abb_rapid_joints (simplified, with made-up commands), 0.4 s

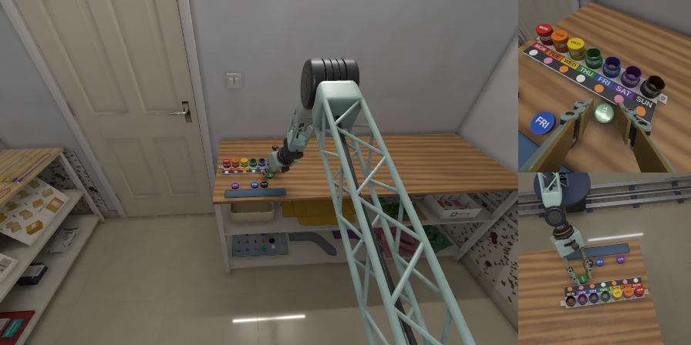R joints 0 66 82 90 13 -110, 1110 73 32, 53 23 -82, 39 -92 0, 50. Torso joints 208. Camera 66 205 870, 78 -5 -62, -6 -100 0
MoveAbsJ [0.2,65.8,81.6,90.4,13.3,-109.7], v10, fine, tool0;
g_MoveTo 50.1;
Set_torso [208.2];

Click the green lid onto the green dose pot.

MoveAbsJ [0.2,65.8,81.6,90.3,13.3,-109.6], v10, fine, tool0;
g_MoveTo 32.1;
